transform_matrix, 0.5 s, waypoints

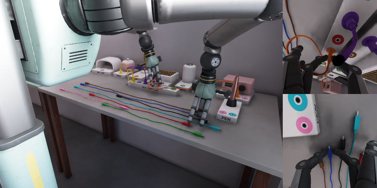R 458 -377 797, -2 0 -100, -100 0 2, 13, tips 0 -17 144, 23 98 133, 0 14 146, -23 100 131. L 631 -73 846, -2 -40 -92, 94 30 -15, 4, tips 0 11 143, 23 -78 145, 0 -10 146, -23 -78 145. Base. Camera -255 -529 1180, 77 50 -39, 54 -84 -1
right matrix: -0.001 -1.000 -0.018 0.458 -1.000 0.001 0.003 -0.377 -0.003 0.018 -1.000 0.797; gripper: 0.013; thumb: 0.000 -0.017 0.144; index: 0.023 0.098 0.133; middle: 0.000 0.014 0.146; ring: -0.023 0.100 0.131
left matrix: -0.332 0.943 -0.017 0.631 0.866 0.298 -0.403 -0.073 -0.375 -0.148 -0.915 0.846; gripper: 0.004; thumb: 0.000 0.011 0.143; index: 0.023 -0.078 0.145; middle: 0.000 -0.010 0.146; ring: -0.023 -0.078 0.145
base: 0.000 0.000 0.000

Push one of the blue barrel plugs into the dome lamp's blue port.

right matrix: -0.002 -1.000 -0.021 0.457 -1.000 0.001 0.003 -0.378 -0.003 0.021 -1.000 0.794; gripper: 0.017; thumb: 0.000 -0.018 0.145; index: 0.023 0.103 0.129; middle: 0.000 0.016 0.147; ring: -0.023 0.104 0.128
left matrix: -0.332 0.943 -0.017 0.629 0.866 0.298 -0.401 -0.072 -0.373 -0.148 -0.916 0.827; gripper: 0.000; thumb: 0.000 -0.025 0.116; index: 0.023 -0.077 0.146; middle: 0.000 0.043 0.094; ring: -0.023 -0.077 0.145
